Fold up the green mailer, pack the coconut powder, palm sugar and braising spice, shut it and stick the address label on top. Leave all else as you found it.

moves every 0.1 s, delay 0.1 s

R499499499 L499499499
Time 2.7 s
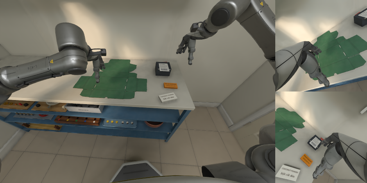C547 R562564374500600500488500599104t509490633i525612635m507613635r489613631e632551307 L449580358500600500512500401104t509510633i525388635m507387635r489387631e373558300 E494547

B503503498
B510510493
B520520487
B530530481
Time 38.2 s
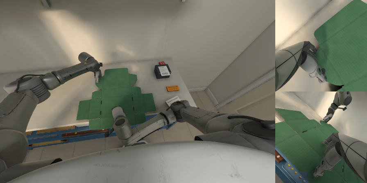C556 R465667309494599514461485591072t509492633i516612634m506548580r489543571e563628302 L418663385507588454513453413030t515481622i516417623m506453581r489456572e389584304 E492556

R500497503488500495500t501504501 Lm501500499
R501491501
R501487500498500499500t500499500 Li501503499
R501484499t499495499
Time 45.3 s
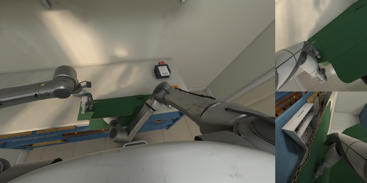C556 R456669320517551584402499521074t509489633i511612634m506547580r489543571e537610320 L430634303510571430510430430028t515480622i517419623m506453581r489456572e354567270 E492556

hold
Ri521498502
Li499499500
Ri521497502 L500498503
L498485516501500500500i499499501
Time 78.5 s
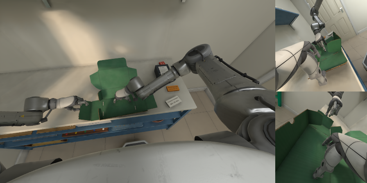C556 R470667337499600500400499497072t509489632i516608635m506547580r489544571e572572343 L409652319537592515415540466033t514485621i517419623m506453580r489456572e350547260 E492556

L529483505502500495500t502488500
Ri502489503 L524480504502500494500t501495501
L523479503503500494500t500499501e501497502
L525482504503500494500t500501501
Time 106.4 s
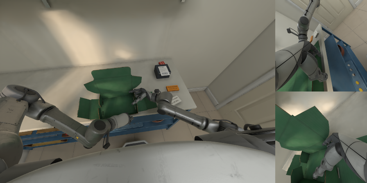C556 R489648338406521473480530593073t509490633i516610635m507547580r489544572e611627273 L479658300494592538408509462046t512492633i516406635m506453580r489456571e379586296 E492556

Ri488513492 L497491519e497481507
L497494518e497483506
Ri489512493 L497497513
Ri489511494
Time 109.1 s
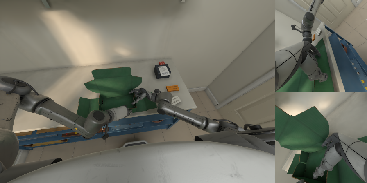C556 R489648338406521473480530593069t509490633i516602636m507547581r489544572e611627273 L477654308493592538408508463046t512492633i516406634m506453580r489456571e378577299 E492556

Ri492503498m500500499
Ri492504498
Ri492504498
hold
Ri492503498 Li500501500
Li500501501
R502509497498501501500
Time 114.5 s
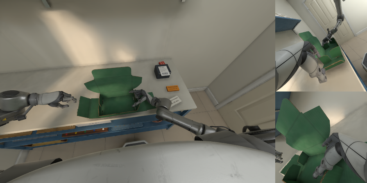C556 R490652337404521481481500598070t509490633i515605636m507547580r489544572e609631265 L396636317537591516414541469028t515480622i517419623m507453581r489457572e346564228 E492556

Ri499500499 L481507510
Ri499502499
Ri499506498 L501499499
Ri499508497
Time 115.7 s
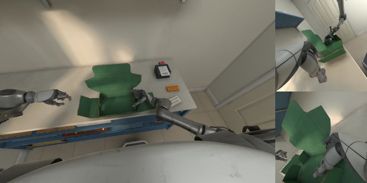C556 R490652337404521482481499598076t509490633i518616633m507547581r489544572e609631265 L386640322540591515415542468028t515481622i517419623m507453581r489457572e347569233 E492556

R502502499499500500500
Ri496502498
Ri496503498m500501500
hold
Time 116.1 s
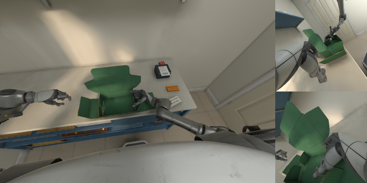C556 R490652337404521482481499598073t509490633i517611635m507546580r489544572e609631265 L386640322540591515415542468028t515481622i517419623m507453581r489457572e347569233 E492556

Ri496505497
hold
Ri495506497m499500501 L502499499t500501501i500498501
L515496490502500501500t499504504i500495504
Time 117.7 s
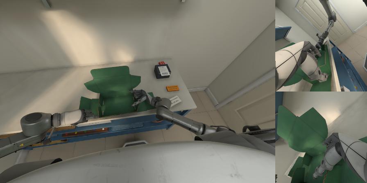C556 R489650337403512480481512597074t509490633i517612634m507547581r489544572e609630267 L434644295533590528411539477046t512492633i516407635m507453581r489457572e348571217 E492556

R504502501487497499500i494506497 L547524492503499505500
R504502501488496498500 L547520498503498506500
R504503502489496498500i493508496 L544516503503497507500e507511572
R504504502490497498500m499500499 L542512508502496509500e515512581
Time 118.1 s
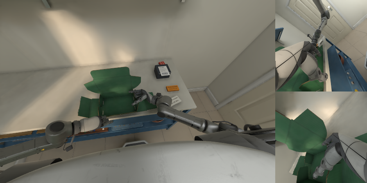C556 R490649338404509475478525594072t509490633i518609635m507547581r489544572e612627272 L453654292526591534409534478046t512492633i516407635m507453581r489457572e350581232 E492556

Ri492509495 L543511510501494512500e527518588
R502506500495499499500i491510495 L544509512501493515500e540524588
L542506513501493516500e550529577
Ri490512494 L533500513500494514500e546523559
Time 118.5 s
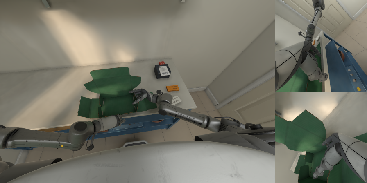C556 R490648338404509472476531592072t509490633i518609636m506547580r489544572e614624276 L470658296509592538407521471046t512492633i516407635m507453581r489457572e360589265 E492556

R502507500m501500500 L516493512500496508500e526506535
Ri490513493 L502489513e507492517
Ri489514493 L496489515e498486509
L496492517500500500500e497486508
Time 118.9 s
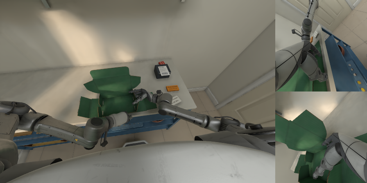C556 R490648337404509472476530592072t509490633i518608636m507547580r489544572e614624276 L477657302495592538407509466046t512492633i516407635m507453581r489457572e371593282 E492556

Ri489515492 L497494519e498486507
Ri488514492 L498495517e498489505
Ri488515492
Li499499499
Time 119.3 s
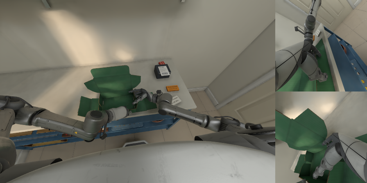C556 R490648338404509472476530592073t509490633i518610635m507547580r489544572e614623277 L476654309495592538406509466045t512492633i517407635m507453581r489457572e371587286 E492556

Rm500499500 L500500500
Ri487511492
Li499499500
Li499498500
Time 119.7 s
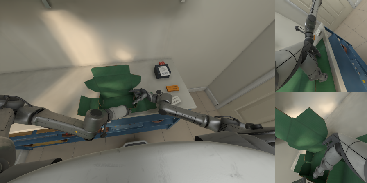C556 R490648338405509472475530592074t509490633i518612634m507547581r489544572e614623277 L476654309495592538406509466045t512492633i516407634m507453581r489457572e371587286 E492556

Ri486513492
Ri486510493
Ri486508494m499500500
Ri486505495
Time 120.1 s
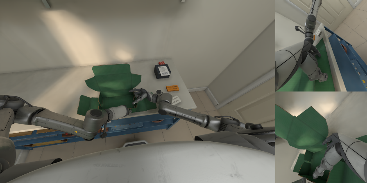C556 R490648338405509472475529592074t509490633i518613633m507547581r489544572e614623277 L476654309495592538406509466046t512492633i516407634m507453581r489457572e371587286 E492556

Ri486503497
Ri486503497
Ri487502497
Ri489504496 Li499498501
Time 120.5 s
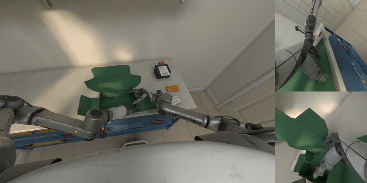C556 R490648338405509472475529592071t509490633i516607635m506547580r489544572e614623277 L476654309495592538406509466046t512492633i516407634m507453581r489457572e370587286 E492556

Ri489506496m501500500
Ri490507496
Ri490506497m501501500 Li500498500
Ri491506497m500501500
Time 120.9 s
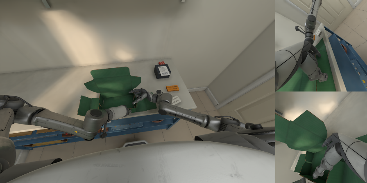C556 R490648338404509472476530592069t509490633i515602636m507547580r489544572e614623277 L476654309495592538406509466046t512492633i516406635m507453581r489457572e371587286 E492556

Li500498499
Ri491507497
Ri492507497
hold
Li499500500
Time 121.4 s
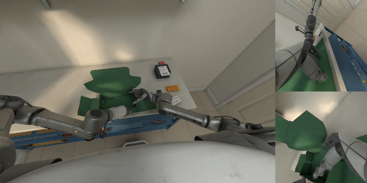C556 R490648338404509472475530592070t509490633i515603636m507547580r489544572e614623277 L476654309495592538406509466046t512492633i516405634m507453581r489457572e370587285 E492556

hold
Ri492507496
Ri493508496m500500501
hold
hold
Ri493509497
Li500501500
Ri493508497
hold
hold
Ri493507497
hold
Ri493506498 Li500501500
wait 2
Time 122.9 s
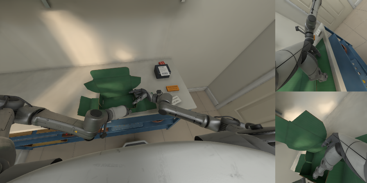C556 R490648338404509472476530592069t509490633i517602637m507547581r489544572e614623277 L476654309495592538406509466046t512492633i516406634m507453581r489457572e370587285 E492556

Ri492506497m499500500
hold
Ri492507497
hold
Rm500500499
Ri492507497
Rm501500499
Ri492507496
Ri492508496
hold
Rm500499500
Ri491509497
Rm500499500
Li500500501
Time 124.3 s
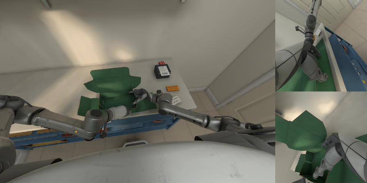C556 R490648338404509472476530592069t509490633i517603636m507547580r489544572e614623277 L476654309495592538406509466046t512492633i516407634m507453581r489457572e370587285 E492556

hold
Li500499500
Ri491507496
Rm500501500
Ri491508496
Ri491510496
Rm500500501
Ri491509496
Ri491508496
Li499499499
Ri491508496
hold
Ri491508497
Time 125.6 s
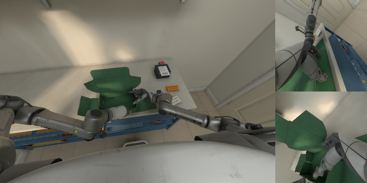C556 R490648338404509472476530592069t509490633i517602636m507547581r489544572e614623277 L476654309495592538406509466046t512492633i516406634m507453581r489457572e370587285 E492556

Ri491507497
R502508499498498500500i491507497
R503510499500496501500
R504511499502495502500m499500500
R505511499502495502500 Li500499501
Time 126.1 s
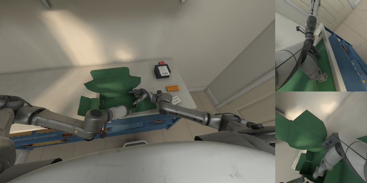C556 R490649337405509469472526592070t509490633i516604636m507547581r489544572e615621280 L476654309495592538406509466046t512492633i516406634m507453581r489457572e370587285 E492556

R504511500503495501500
R504511500503496501500m500500499
R503511500503497501500i492507496 Li499499500
R503512499503498502500
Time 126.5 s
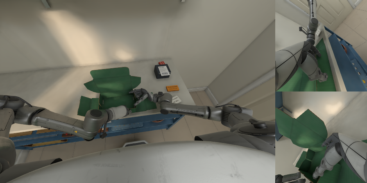C556 R491650337407509464466515593070t509490633i516604636m506547580r489544572e617614290 L476654309495592538406509466046t512492633i516406635m507453581r489457572e370587285 E492556

R501511499501501501500m501500500
R500511498499503500500i492506498
R500511498498505500500i493503499
R500511498498505500500i493503498
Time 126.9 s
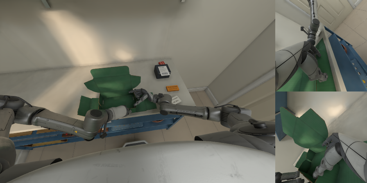C556 R491650337406509466467510594070t509491633i515606636m507547580r489544572e617614290 L476654309495592538406509466046t512492633i516406635m507453581r489457572e370587285 E492556

R499511497499505500500 Li500500499
R499510498499506500500i493505497
R500511498500505500500t500498499i493506497 Li501500500
R501511498500504500500m500500501
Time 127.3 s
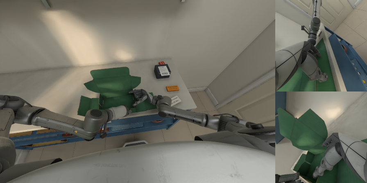C556 R490651337404509473474509596068t509491633i516603636m507547580r489544572e614622280 L476654309495592538406509466046t512492633i516406634m507453581r489457572e370587285 E492556

R501511499500502500500t500497499
Ri494505498
Rt499496499
hold
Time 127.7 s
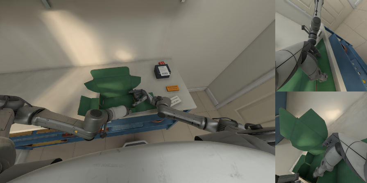C556 R490651338404509475476508597068t509491633i516604636m507547581r489544572e613625276 L476654309495592538407509466046t512492633i517406634m507453581r489457572e370587286 E492556

Rt500496498i495504498
Rm499501500
Ri495504498
Rt500497499i495504498
R502511498t500498500
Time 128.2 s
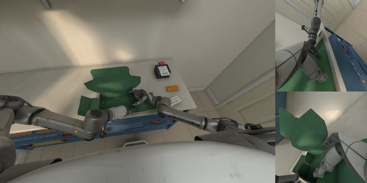C556 R490651338404509475476509597067t509492633i517603636m506547580r489544572e613625275 L476654309495592538407509466046t512492633i517406634m507453581r489457572e370587285 E492556

Rt500499500i494503499
Rt500501500
Ri494502499m501499500
Rt500502500
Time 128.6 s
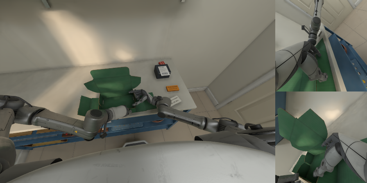C556 R490651337404509475476509597066t509493633i517603636m506548580r489544572e613625275 L476654309495592538407509466046t512492633i517406634m507453581r489457572e370587286 E492556

hold
Rt500501501i494503498
Rt500501501
Ri494504498
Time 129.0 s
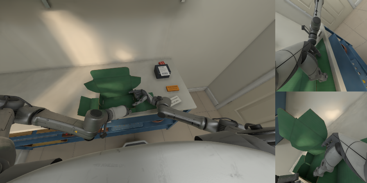C556 R490651337404509475476509597065t509494633i517602636m507547581r489544572e613625275 L476654309495592538407509466046t512492633i517406634m507453581r489457572e370587285 E492556

Rt500501500
Rm500500499
hold
hold
Rm499500500
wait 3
Ri494503498
hold
hold
Ri494504499m501499500
hold
Ri494503499
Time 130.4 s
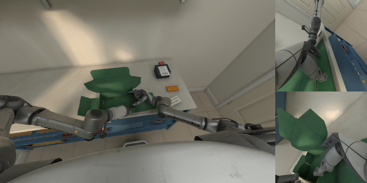C556 R490651337404509475476509597064t509494633i517602636m506547580r489544572e613625275 L476654309495592538407509466046t512492633i517406634m507453581r489457572e370587286 E492556

hold
hold
Ri494502498m500501500
Ri494503498
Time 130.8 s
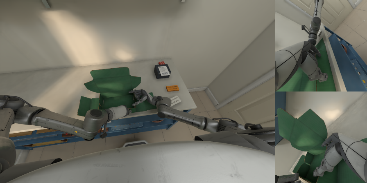C556 R490651337404509475476509597065t509494633i517603637m507546580r489544572e613625275 L476654309495592538407509466046t512492633i517406634m507453581r489457572e370587285 E492556

Ri494504498 L499500498
Ri494505498 L495500490
Rm499500501 L486500484499501499500t501498498i500503498
L472499484497504493500t501494494i499506494
L459496487495507488500t502492491i499509491
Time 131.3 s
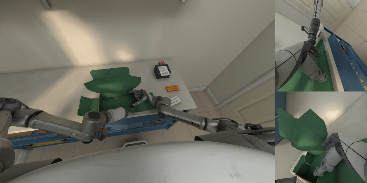C556 R490651337404509475476509597065t509494633i517603636m507547580r489544572e612625275 L473654306495592538406509466045t512491632i517407634m507453581r489457572e368587282 E492556

R501510499502501501500 L451492490494507487500t502494494i500504495
R501509499503501501500 L448488492494506488500t501496496i500504495
R502508499504500501500 L449484496494505490500t501498497i501503497
R502508499505500501500 L449481501494504492500i500503498
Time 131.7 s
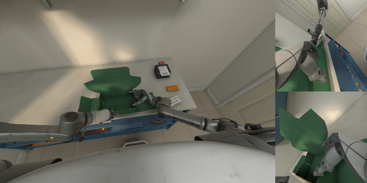C556 R490651338403509476476507597065t509494633i515604636m506547581r489544572e613625275 L456651301514594531406523473032t514482624i516416626m507453581r489457572e351572257 E492556

R502508500506500502500i497503499m501500500 L451478507495502493500t500499500
R502508500 L452477512496501494500t499499503i500504499m500500499r500500499
R503508499504500501500i499501499 L453479516496500495500t500501501i500499500
Ri500500499m500500499 L454481519497500495500t500499499i500499500
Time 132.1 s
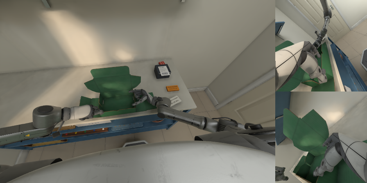C556 R490650338403508475476504597066t509494633i512607635m507547581r489544572e613625276 L436642302525594524408530475029t514481623i517419623m507453580r489457572e346560237 E492556

Ri501500500 L453484522497500495500
Ri502500501 L453489523497500496500m500500501
Ri502499501 L452494524497499496500
Ri502498501 L452499524497499496500
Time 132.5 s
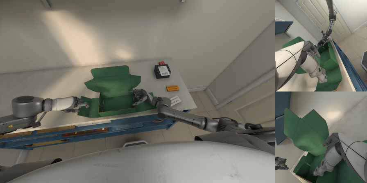C556 R490650337403508475476504597066t510495634i514607635m507547580r489544572e613625276 L416636310531593519410536474029t515481622i517418623m507453580r489457571e345552233 E492556

L453504524497499496500
Ri501499500 L454508524498499496500
L454510523498499496500
L459509521498500497500
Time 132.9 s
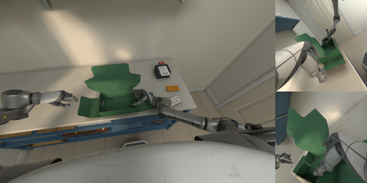C556 R490650337403508476476504597065t510495634i517605636m507547580r489544572e613625275 L397637319537591516413541471028t515480622i517418623m507453581r489457571e345555236 E492556

Ri500499500 L477506512498500499500
L494502504
R502508499
Ri499498501
